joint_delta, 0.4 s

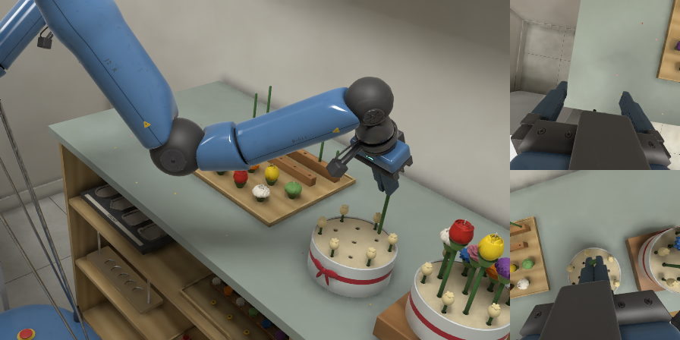R joints 48 27 92 20 -95 -37, 519 -594 206, 50 -5 -87, -10 -100 0, 6. L joints 4 -12 141 0 -105 -6, 400 238 194, 41 3 -91, -2 -100 -4, 94. Torso joints 705. Base. Camera -297 -1005 739, 63 58 -52, 71 -70 8

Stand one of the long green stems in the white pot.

R500491490500518494495 B500500500
